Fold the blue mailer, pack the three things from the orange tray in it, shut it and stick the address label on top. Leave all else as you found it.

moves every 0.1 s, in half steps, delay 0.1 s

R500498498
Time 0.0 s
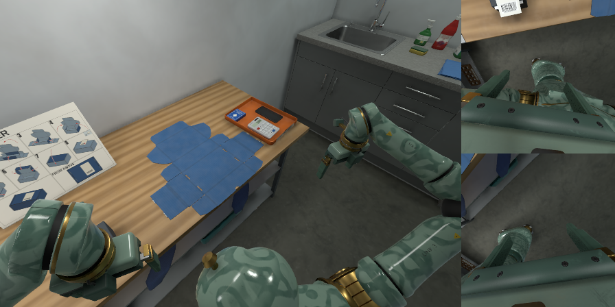C548 R592644358499600500593501537110e636607303 L455618272501600500593499536110e404601237

R502494498e499490494 L502494498
R501482496e495468485 L501482494e505478485
R503466495502500502500e491444477 L502466491502500502500e509462474
R503450493e487428474 L502454491e513450471
R501442496e481420475 L501444496e517442472
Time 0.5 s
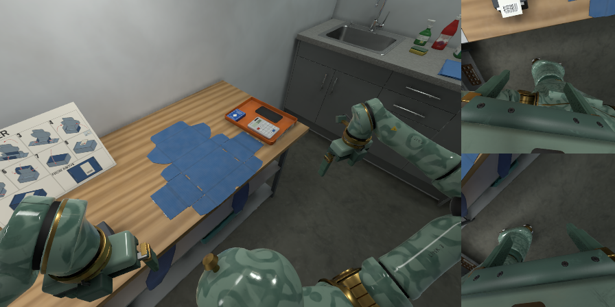C548 R593637358499600501593501537110e634596298 L455611270500600501593499536110e406594232

R500446498e480424480 L500446498e515444474
R500454498e485434485 L500454498e511450482
R500456500e485436487 L500456498e509452484
R500456500e485436487 L500456500e509452484
R500454500e483438487 L500456500e511450484
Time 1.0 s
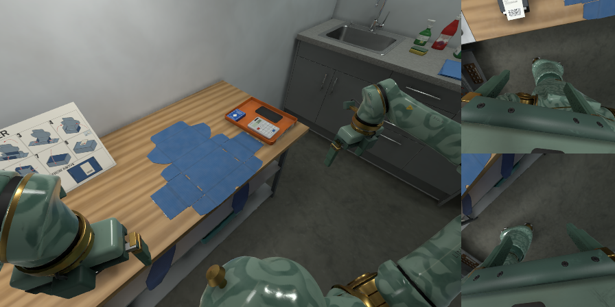C548 R593625357499600501593501537110e629578294 L455599270500600501593499536110e409580227

R500456500e484440489 L500456500e516446476
R500456500e482438489 L498456500e520438467
R500456500e477436488 L498456502e520436467
R498462502500500500500e476436491 L498462502500500500500e513448481
R498476502e478444494 L498474502e506460489
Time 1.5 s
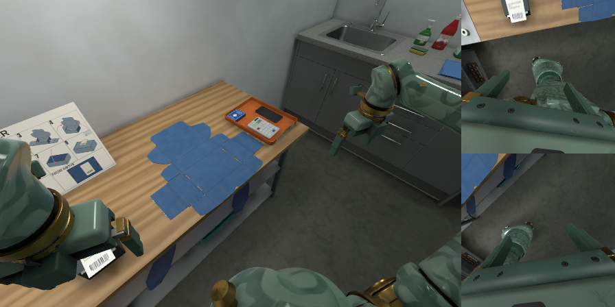C548 R593613358499600500593501537110e623561292 L455587271501600501593499536110e414565221

R499490504e481464496 L497490505e504474489
R500498502500500500500
hold
L500496500500500500500
hold
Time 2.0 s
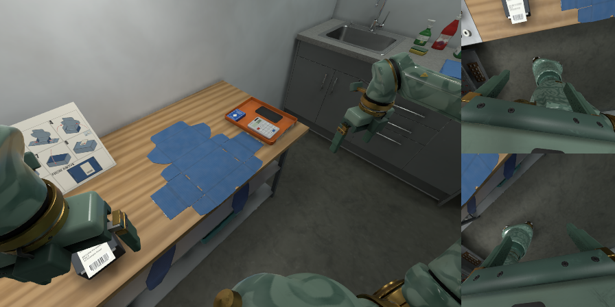C548 R593613359499600500593501537110e621557291 L455586272501600500593499536110e414561219

hold
L502500498
L504502499499500496500
L507506503499498494500
L511510506496498491500e495506507
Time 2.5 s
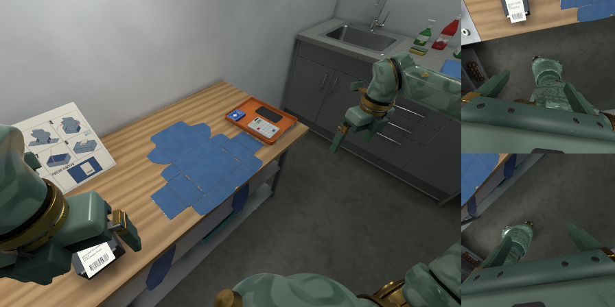C548 R593613358499600500593501537110e621557291 L455587272503600500593498537110e414562220

L516516509495498487500e494508511
L522518510494496483500e491512514
L527520511494494479500e487518517
L533524512491492473500e486522521
L541524512488490470500e484524524
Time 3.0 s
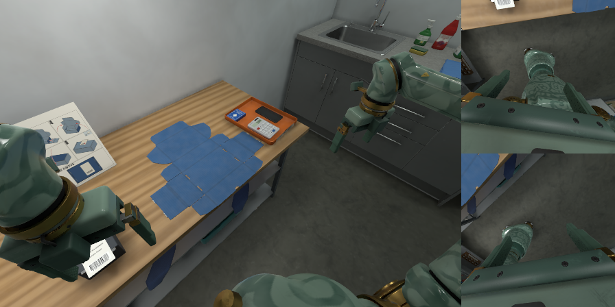C548 R593613358499600500593501537110e621557291 L461592275520598494590485541110e411566224

L547522513485486464500e485526526
L554520514482482461500e483532526
L560516514479478455500e479538527
L564508516472474451500e479542527
L567498517465468446500
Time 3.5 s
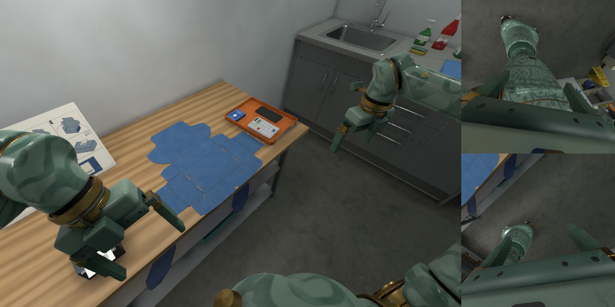C548 R592612358499600500593501537110e621557291 L476597279555582483572465560110e407574231

L566488521456462444500
L563476530449458441500
L555466538439454439500
L543458551426452435500e478566521
L528456568416450435500e477572517
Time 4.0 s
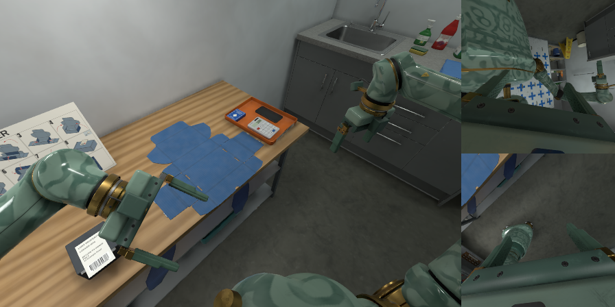C548 R593612358499600500593501537110e621557291 L490590288593532482525480595110e402587238

L509458586405448433500e480572512
L488470602393450434500e481574506
L466490617382454432500e485574505
L446518627374456430500e485576497
L431554632367458429500e489574494
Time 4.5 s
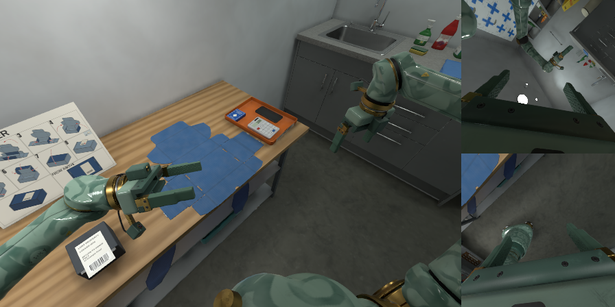C548 R593612358499600500593501537110e621557291 L485585316594475524500568573110e398605240

L420590630361460428500e489572488
L418622619359462428500e493566487
L419644596361464430500e495558485
L428648570370464434500e497546486
L438638545382464442500e498534488
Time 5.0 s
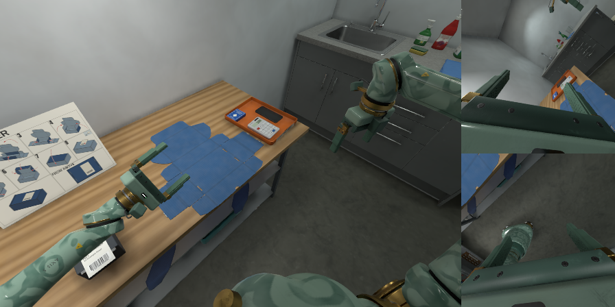C548 R592613358499600500593501537110e621557291 L465616344562490578549582471110e396620238

L446620525392464450500e498522492
L453598508404464458500
L456576497413462464500
L460560486420462469500e501494506
L464550475427464474500e501492506
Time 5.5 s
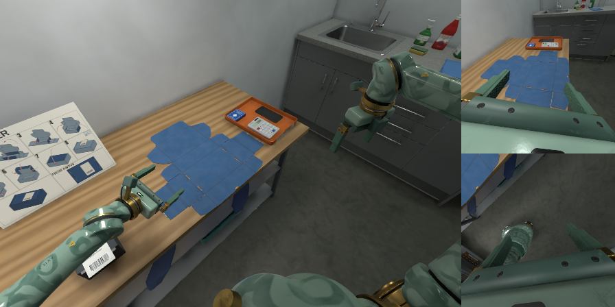C548 R592612358499600500593501537110e621557291 L454641346542541581584515449110e396623237

L466542464432464479500e501494506
L467532458435464482500e502492508
L470526453440464488500e504492511
L474520450445466491500e504490511
L475514446450468494500e504492511
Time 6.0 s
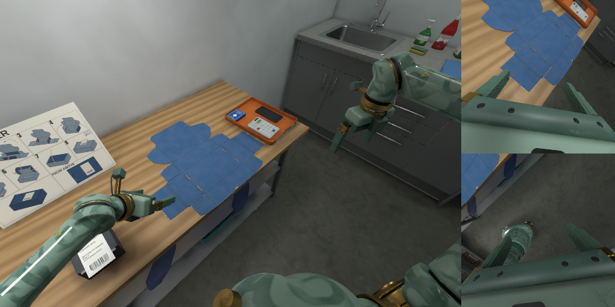C548 R593612358499600500593501537110e621556291 L446650335529575559596479480110e397621239

L473506446454470497500e502492508
L473502448459472500500e502492508
L474498452464474501500e501492506
L476494454468476504500e504492507
L475492458473478506500e504494507
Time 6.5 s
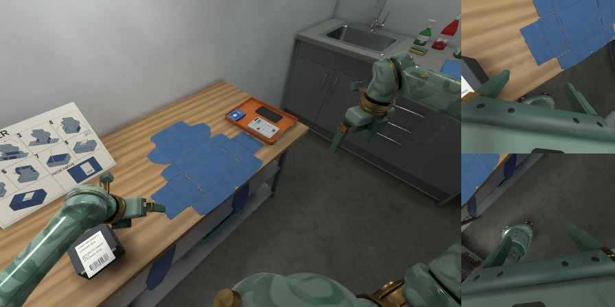C548 R593612358499600500593501537110e621557291 L439650321519592536596476513110e397620240

L476490464475480507500e501494506
L478490470479484508500e502494508
L480488473483486507500e501494504
L483490477487488507500e503496505
L484490481489490506500e500496502
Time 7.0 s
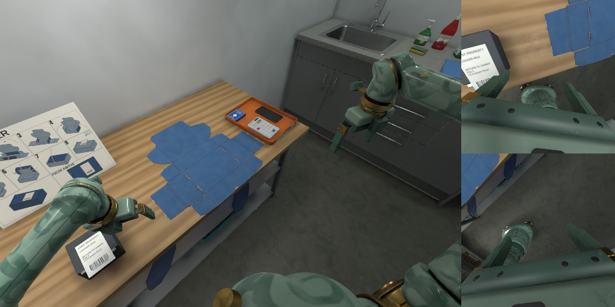C548 R593612358499600500593501537110e621557291 L434648313509597521594484530110e397618241

L487492484491492506500e501498504
L490494490495494505500e501498504
L494494493496496503500e500498500
L497496495e503498504
hold
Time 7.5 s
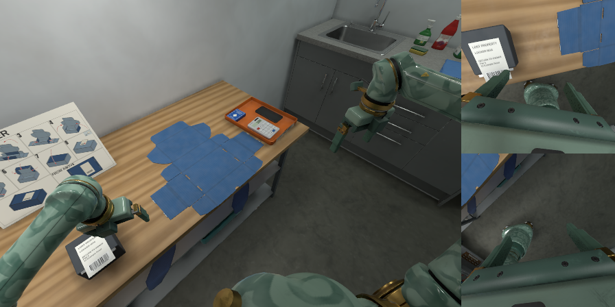C548 R593612358499600500593501537110e621557291 L431647311505598517593489535110e398618241

hold
hold
L500498498
hold
hold
R502500500503500504500
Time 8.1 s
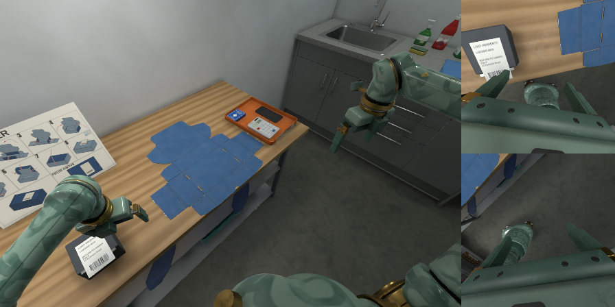C548 R593613358499600500593501537110e621557291 L431647311505598517593489535110e398618241

R502502502504498507500e511504494
R503506504506496511500
R503508505509496516500e522508485
R503508505511494522500e529512482
R500508508513494526500e535516481
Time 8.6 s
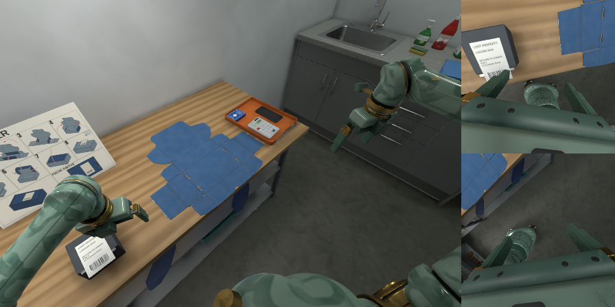C548 R593614360487599506591510540110e626559288 L431647311505598517593489535110e398618241

R496510511518494529500e540522478
R493510514521496534500e546528474
R487506517522496538500e550534474
R481502518525498544500e550540476
R476500521528500547500e552548475
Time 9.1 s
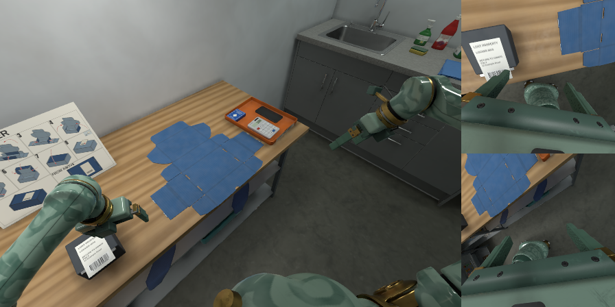C548 R590616364456587523583530547110e638566282 L431647311505598517593489535110e398618241

R472494524531504551500e553556477
R467486527531508553500e551562480
R465480528532512557500e548570486
R463476530530514559500e545576491
R463472530526518560500e538580498
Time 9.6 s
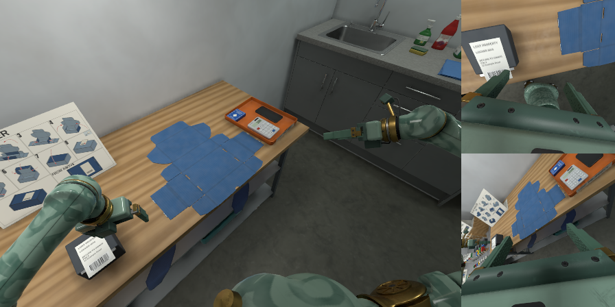C548 R581613371425547546566553553110e651583278 L431647311505598517593489535110e398618241

R464472532522524559500e532584506
R463476530517526556500e524586516
R461482528509528553500
R458490527500530551500
R452502524489530547500
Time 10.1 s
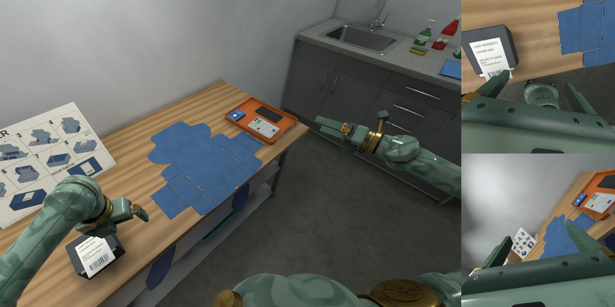C548 R571608379427504568546576546110e656604283 L431647311505598517593489535110e398618241

R446518523478528543500e483578557 Le500500498
R443534522464522536500e474574564
R439546521456514525500e466560566
R442558518451508518500e463542560
R443562511449504512500e460532557
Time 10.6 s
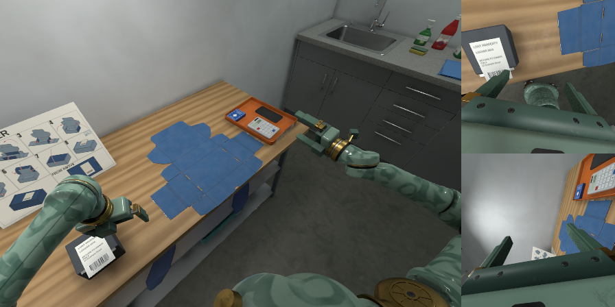C548 R556618384439510578528595510110e649620299 L431647311505598517593489535110e398618241

R442566506448500504500
R436568495448494496500
R427570482450488486500
R421572463456480472500
R421566444461472461500
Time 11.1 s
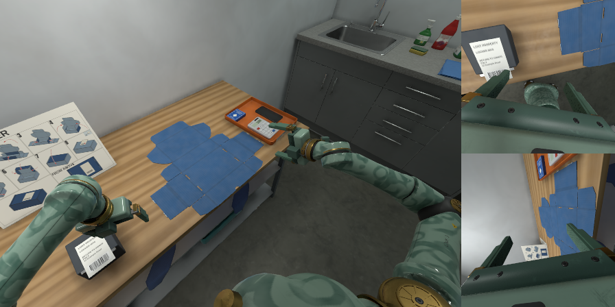C548 R538636381437547561537588471110e636626314 L431647311505598517593489535110e398618241

R429558433471464455500
R440546426478460451500
R452534426484456450500e430488547
R463524428488454451500e433486540
R472516434493454455500e439482533
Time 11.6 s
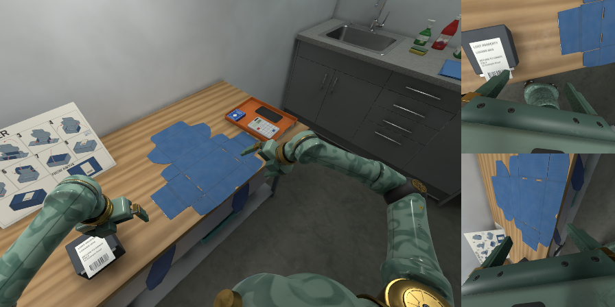C548 R523648363449581528579557479110e618623326 L431647311505598517593489535110e398618241

R481508438498454458500e440476528
R489502445498456462500e446476523
R493500455499458465500e449476520
R494496462502462469500e454476515
R498494468503466473500e460480512
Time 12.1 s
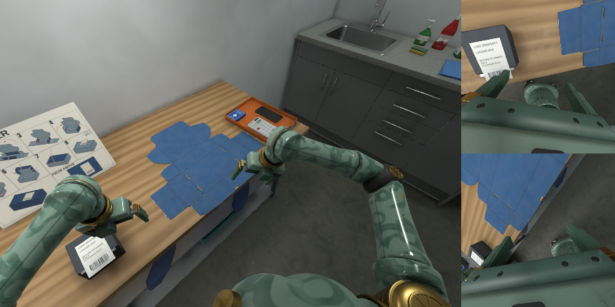C548 R520649350472595512595527514110e605617332 L431647311505598517593489535110e398618241

R499490474502470477500e465480509
R500494480502476481500e471484508
R499494486501482485500e478488504
R500496488500486490500
hold
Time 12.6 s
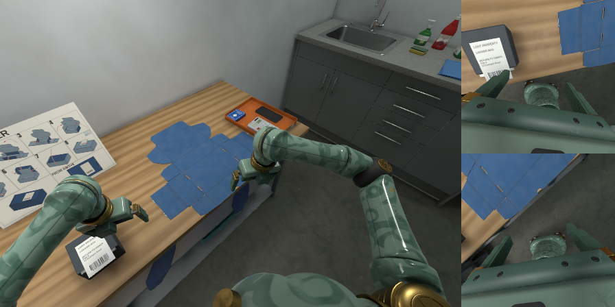C548 R520647345485598509593511534110e598614333 L431647311505598517593489535110e398618241

R502498498502498498500
hold
R500498498
hold
hold
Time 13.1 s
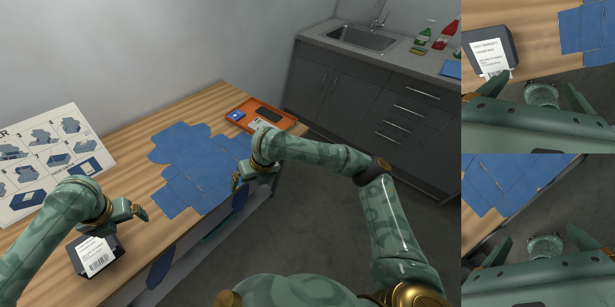C548 R520647344486598510593510535110e598613333 L431647311505598517593489535110e398618241

hold
R502498500500500500460 L500500500500500502460
R502498500500500500460 L500498500500500502460
R500500500500500500460 L502498498500500500460
R500500498500500500463 L502498498500500500470
hold
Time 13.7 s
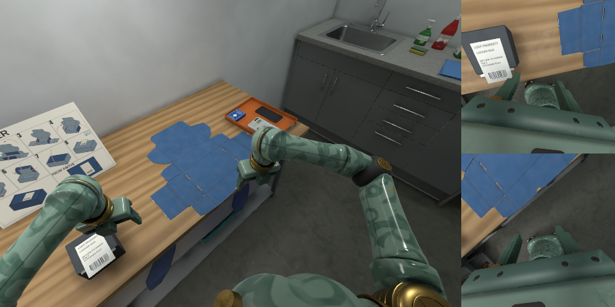C548 R520647345486599509593510535054e598613333 L431647311505598517593489535044e398618241

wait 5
R502498498
hold
hold
hold
hold
B502498501
B503495503
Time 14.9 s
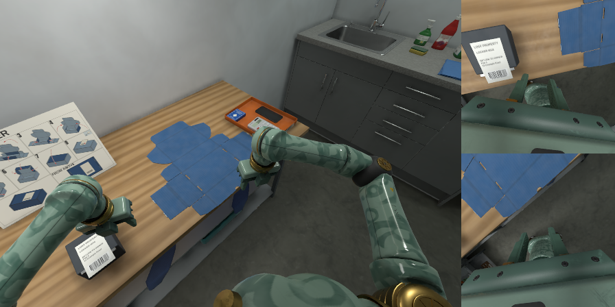C548 R520647344486599510593510535041e598613334 L431647311505598517593490535040e398618242

B505492505
B507489507
B509486508
B511484510
B512482511
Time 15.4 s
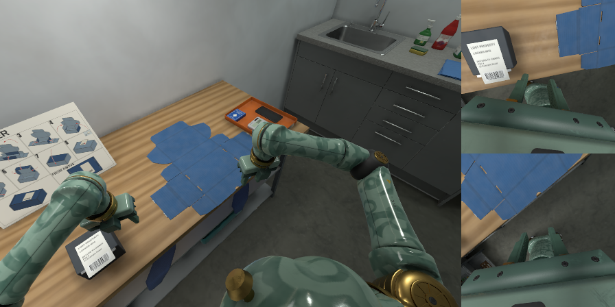C548 R521647350485599509592510538041e599613341 L433647314504598517592490538040e401618244

R500498500 B514480513
B515477514
B517475516
B518473517
B520471518
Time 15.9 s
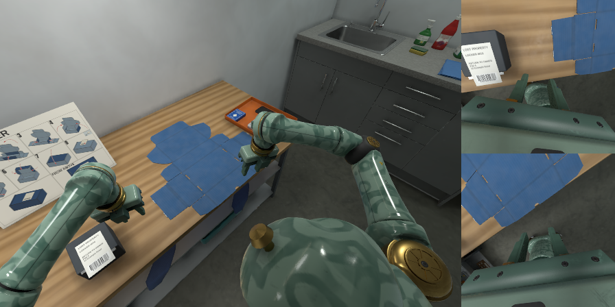C548 R521647361485599508590510543041e600613357 L436647320503598517590490543040e408618249

B521470519
B522468520
B522467520
B523466521
B524465522
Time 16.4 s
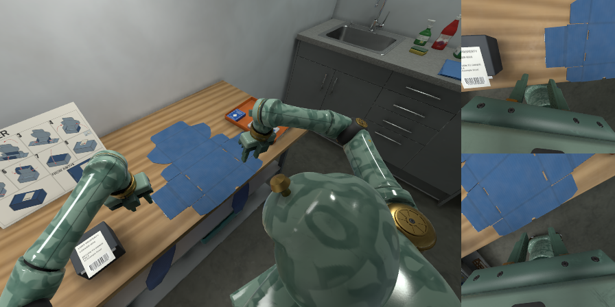C548 R522647377484599507587510549041e600613378 L439647330502598517587490549040e416618256

B525464522
B525464522
B525464523
B525463523
B525463523
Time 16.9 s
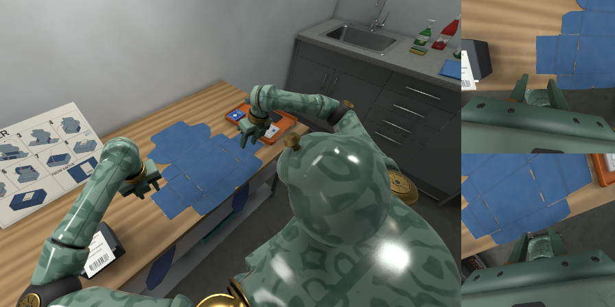C548 R520647394484599506582510556041e599613402 L442647341500598518582490556040e425618266

B525464522
B524465522
B523466522
B523466521
B522467520
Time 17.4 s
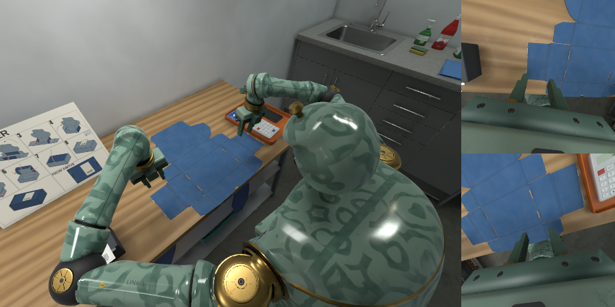C548 R518647411483599505578510562041e595613425 L444647351499598518578490562040e434618275

B521469519
B520471518
B519472518
B518474517
B517476515
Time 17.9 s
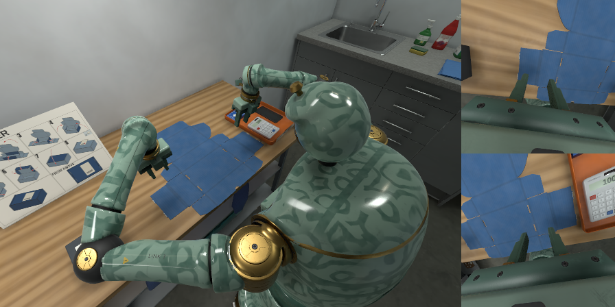C548 R515647425483599503573510567041e591613443 L445647360498598517573490567040e440618283

B515478513
B513480512
B511483511
B510485509
B508488507
